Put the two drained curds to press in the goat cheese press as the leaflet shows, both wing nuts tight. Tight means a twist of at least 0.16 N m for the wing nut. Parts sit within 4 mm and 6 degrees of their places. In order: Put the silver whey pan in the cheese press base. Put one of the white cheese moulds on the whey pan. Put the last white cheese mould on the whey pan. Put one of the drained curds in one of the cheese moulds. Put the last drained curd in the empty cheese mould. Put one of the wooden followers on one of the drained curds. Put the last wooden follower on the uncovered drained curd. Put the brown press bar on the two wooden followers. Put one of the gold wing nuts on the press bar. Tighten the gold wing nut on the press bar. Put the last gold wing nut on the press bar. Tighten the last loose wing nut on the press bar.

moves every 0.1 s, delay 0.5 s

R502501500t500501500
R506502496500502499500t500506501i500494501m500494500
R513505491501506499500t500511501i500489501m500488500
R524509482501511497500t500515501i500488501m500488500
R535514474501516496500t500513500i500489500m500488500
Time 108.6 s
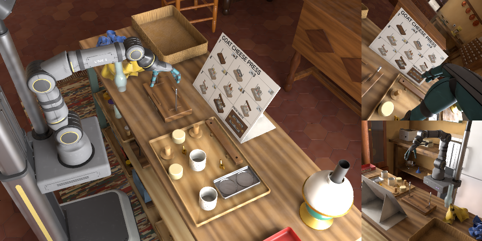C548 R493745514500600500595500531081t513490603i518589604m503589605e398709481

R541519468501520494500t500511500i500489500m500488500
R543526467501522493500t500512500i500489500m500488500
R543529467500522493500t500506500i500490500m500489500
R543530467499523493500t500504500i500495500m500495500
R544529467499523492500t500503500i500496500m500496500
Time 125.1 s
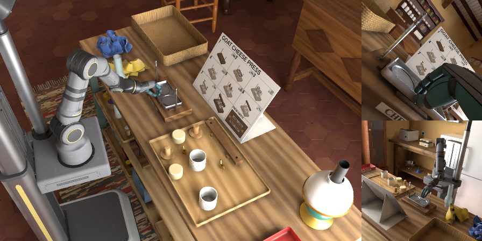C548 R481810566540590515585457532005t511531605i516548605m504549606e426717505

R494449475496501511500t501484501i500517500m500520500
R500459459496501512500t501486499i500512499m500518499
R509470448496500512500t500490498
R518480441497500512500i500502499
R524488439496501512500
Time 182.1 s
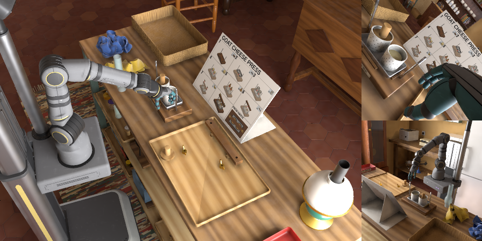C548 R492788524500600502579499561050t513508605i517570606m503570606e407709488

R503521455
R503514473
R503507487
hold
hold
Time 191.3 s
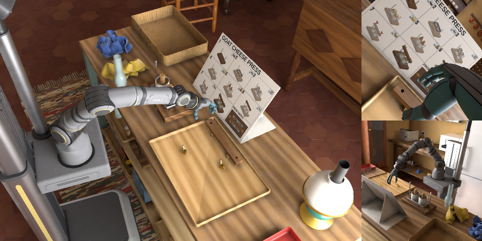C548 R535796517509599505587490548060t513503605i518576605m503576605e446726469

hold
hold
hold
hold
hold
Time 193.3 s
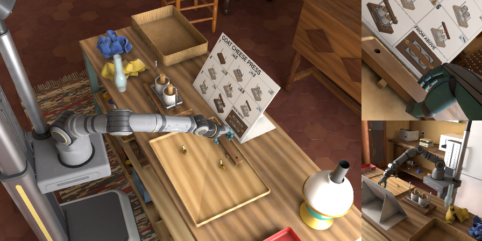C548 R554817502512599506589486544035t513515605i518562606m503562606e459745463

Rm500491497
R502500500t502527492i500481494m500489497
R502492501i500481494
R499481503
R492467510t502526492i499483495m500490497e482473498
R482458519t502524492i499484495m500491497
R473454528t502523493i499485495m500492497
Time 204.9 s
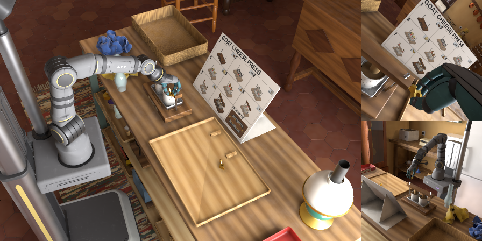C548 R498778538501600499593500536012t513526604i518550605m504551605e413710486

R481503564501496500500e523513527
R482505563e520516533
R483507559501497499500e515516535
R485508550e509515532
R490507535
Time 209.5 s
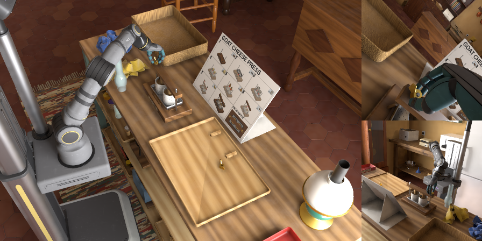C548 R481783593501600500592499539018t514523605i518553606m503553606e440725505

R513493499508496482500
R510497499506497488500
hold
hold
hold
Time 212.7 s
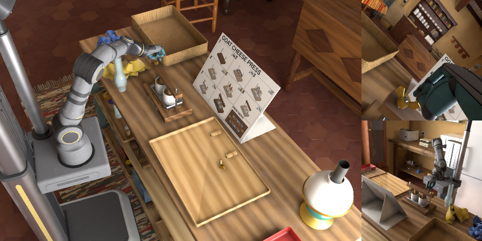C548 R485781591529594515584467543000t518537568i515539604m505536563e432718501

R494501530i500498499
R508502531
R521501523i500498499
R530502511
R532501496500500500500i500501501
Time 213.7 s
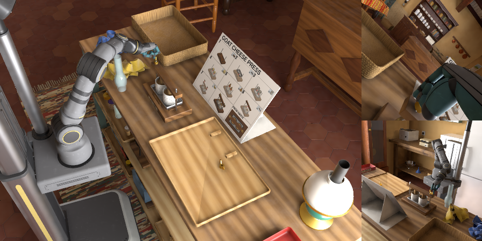C548 R480782598529594515584467543000t517537568i515537603m505536563e434721505

R471502498
R473502512
R482502523
R494502531i500497499
R509501530i500496499
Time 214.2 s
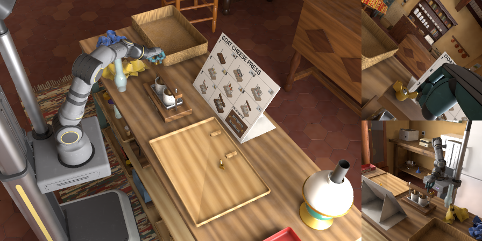C548 R485782588530594515584467543000t517537568i514541605m505536563e430717499

R522501524i500498499
R531501509
R532501494i500501500
R526501481i499504501
R515501471i499505502e488486478
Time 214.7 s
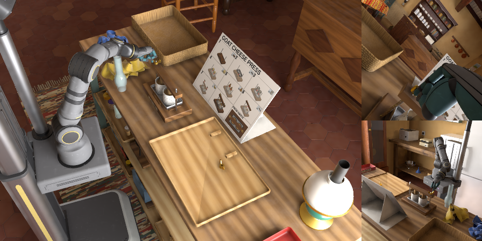C548 R475782592529594515584467542000t517537568i514541605m505536563e429717501

R500502469
R485502473i499503501
R475502485i500501500
R470502499
R474502513
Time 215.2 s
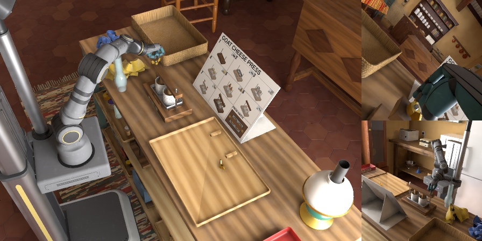C548 R485782595529595515584467543000t517537567i515537603m505536563e435721504

R483501525
R497501531
R511501531i500497499
R523502522i500498500
R531502508i500499500
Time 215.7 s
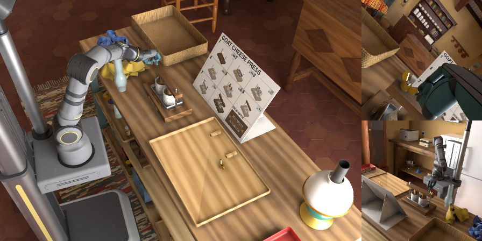C548 R479782586530594515584467543000t517537567i514544605m505536563e427715498

R531502492i500499500
R526501479i500501500
R513501471i499504501
R498501469i499503501
R484502475
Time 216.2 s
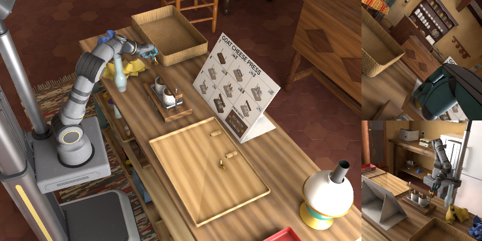C548 R478782597529595515584467543000t517537567i515538604m505536563e434720505

R474502485i499503501
R472502500i499502500
R474501514i500501500
R484501526
R497502532e516512517
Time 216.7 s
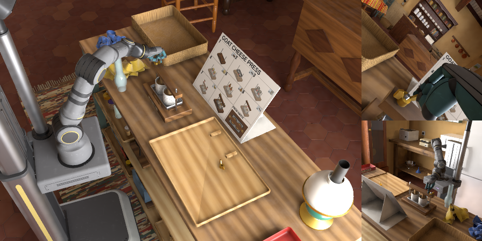C548 R486783590529594515584467543000t517537567i515539604m505536563e432718500

R512502529e519514516
R525502520
R531501506i499503501
R530501491i499503501
R521501479
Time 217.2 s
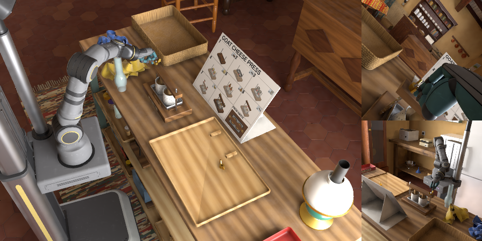C548 R475783590529594515584467542000t517537567i514540605m505536563e428716500

R508501473i499503501
R499501477i499504501
R498501486
R500494495
R502481499i499502500
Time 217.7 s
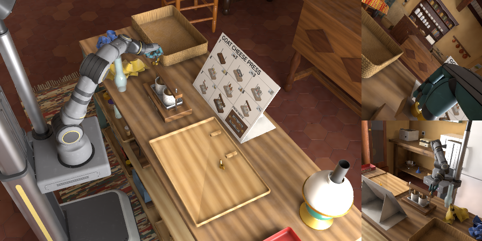C548 R484783597529595515584467543000t517537567i515538604m505536563e436722505

R502476501
hold
R501494501i500501500
hold
hold
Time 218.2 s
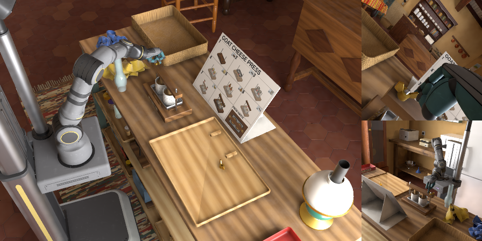C548 R485782589529594515584467543000t517537567i514542605m505536563e432718499

Ri500501501
Rt500500502i499504501
Rt500499514i499516503m500501509
Rt498484531i500531503m499510527
Rt496461534i501539501m499535540
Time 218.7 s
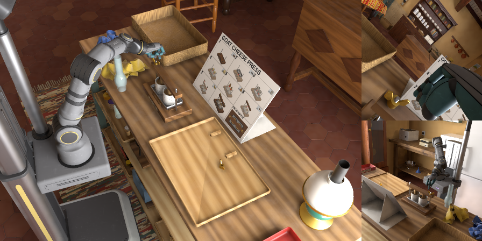C548 R485776589529594515584467543000t517537567i515540604m505536563e430716498

Rt496457522i503533497m499546532
Rt498467507i504521496m500539515
Rt499483499m500525503
Rm500512500
hold
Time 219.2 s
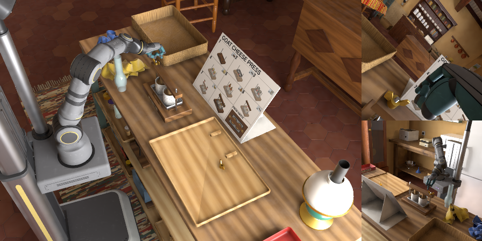C548 R485776589529594515584467543000t517536582i514554607m505537574e430716498

Rt507501500i501507497m500492501
Ri501507497m499492501
Rt507503500i501507497m499492501
Rt505505500i501507496m500492500
Rt503506501i501507497m500492500
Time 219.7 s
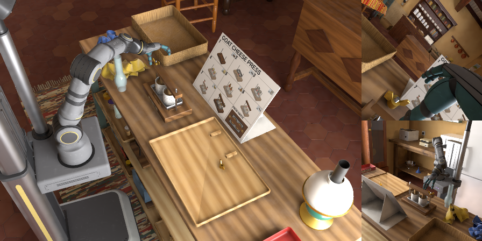C548 R485776589529594515584467543081t513491604i518588604m504587606e430716498

Rt502507501i501506497m500492500
Rt502505500m500492499
Rt503503500i500502499m500493499
Rm500493499
Rt502500499i500501499m500494499
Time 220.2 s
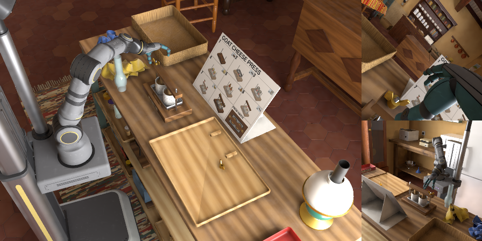C548 R485776589529594515584467543081t521494604i519597600m503579607e430716498

Rt502500499i500501499m500494499
Rt502500500i500502499
Rt502500500
Rt502500500
R500502501500498501500t506500499i500501499
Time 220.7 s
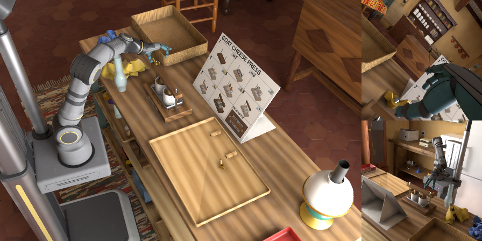C548 R485776589529594515584467543072t525501604i520604597m503567606e430716498

R497506502498494504500t506500499
R494509502497489506500t506500499
R493512502496486507500t505500499
R494514502496487507500t505500499i500503498
R496517502496490505500t505500499
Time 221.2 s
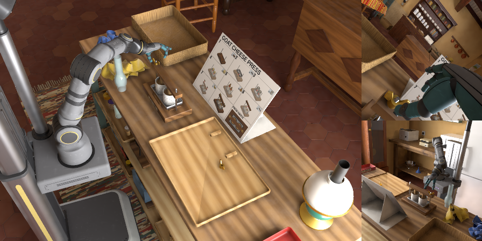C548 R485776589529594515584467543069t528501604i520604596m503561605e430716498

R498516502498493504500t505500499
R500511501t505500499
Rt504500499i500502499
hold
hold
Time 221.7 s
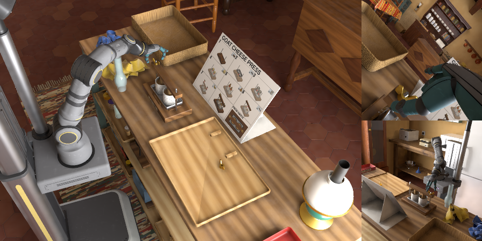C548 R482780590520597514579475556068t536501602i519602598m503561605e432717497

Rt500501500m500497501
Rt498514501m500494502
Rt496520502m501489496
Rt496521501m501488496
Rt497522498m501489495
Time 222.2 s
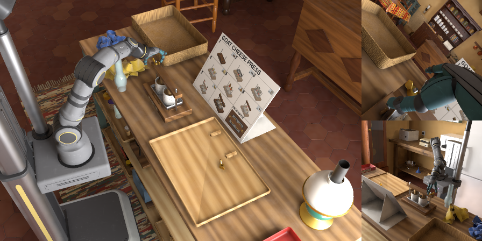C548 R481784590516598514576479561070t543501601i520604597m503561605e434718497

R501501500t497522496m500489494
Rt498521494
Rt498519493
Rt498519492
Rt498518492
Rt497518492
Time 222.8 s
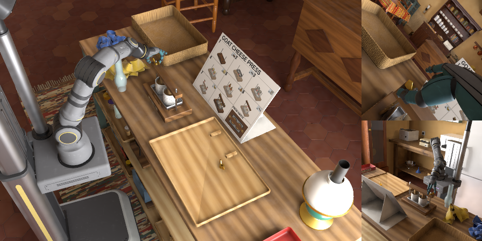C548 R481784591516598514576479561042t539523602i520605596m504551603e434718497

Rt497518492m501491496
R502500500500501500500t497518491
hold
hold
R502499501500506500500
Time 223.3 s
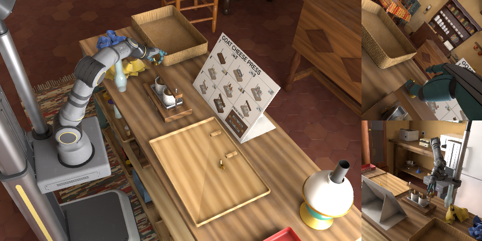C548 R481784590516598513576479562024t538540599i520605596m503549602e434718497

R501499501500510500500
R501499501501514500500e495498505
R501499501501515501500
R501500500501513501500
R501500500500510500500
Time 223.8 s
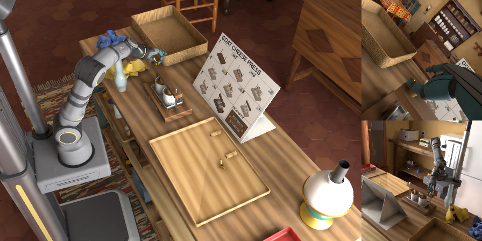C548 R481784590516598513576479562021t537544598i520605596m504550602e434718497

R501500500500507500500
hold
hold
hold
R502499500t503513492m500492496
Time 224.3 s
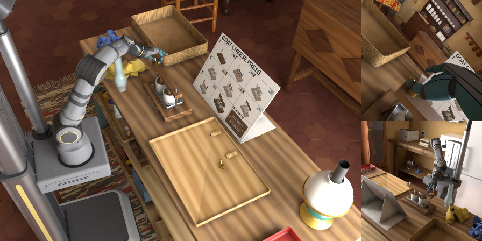C548 R480784591518598510585479548022t537543599i520605596m504550603e434719500

Rt501504498m500497499
Rt499500500m500501500
R501499500t498499500
Rt499499500m500502500
R501499500t499499500m500502500
R502492499t499490501i500497502m500509500
R504484497t491479504i499491505m500513501
